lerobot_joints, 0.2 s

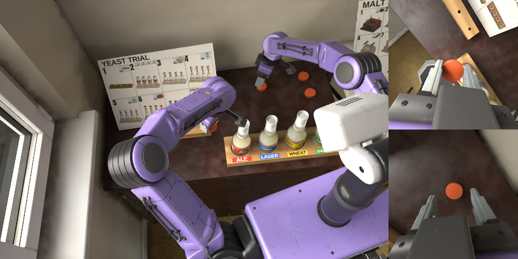R joints 104 3 21 51 -3 -57 -17, 670 -150 70, 12 12 -99, 71 -71 0, 64. L joints 147 22 39 115 -40 -68 109, 463 137 238, 17 12 -98, 48 -88 -2, 40. Torso joints 746. Base. Camera -49 258 1193, 47 -6 -88, -33 -94 -11
{"right_j1.pos": 104.4, "right_j2.pos": 2.7, "right_j3.pos": 20.7, "right_j4.pos": 50.8, "right_j5.pos": -3.5, "right_j6.pos": -56.8, "right_j7.pos": -16.6, "right_grip.pos": 68, "left_j1.pos": 146.7, "left_j2.pos": 22.2, "left_j3.pos": 38.6, "left_j4.pos": 115.4, "left_j5.pos": -39.9, "left_j6.pos": -68.0, "left_j7.pos": 109.0, "left_grip.pos": 43, "t1.pos": 746.0, "forward.pos": 0.0, "left.pos": 0.0, "turn_left.pos": 0.0}

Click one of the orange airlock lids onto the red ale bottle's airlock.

{"right_j1.pos": 104.4, "right_j2.pos": 2.7, "right_j3.pos": 20.7, "right_j4.pos": 50.8, "right_j5.pos": -3.5, "right_j6.pos": -56.7, "right_j7.pos": -16.7, "right_grip.pos": 68, "left_j1.pos": 146.5, "left_j2.pos": 20.3, "left_j3.pos": 48.1, "left_j4.pos": 114.6, "left_j5.pos": -37.0, "left_j6.pos": -72.2, "left_j7.pos": 100.3, "left_grip.pos": 32, "t1.pos": 746.3, "forward.pos": 0.0, "left.pos": 0.0, "turn_left.pos": 0.0}
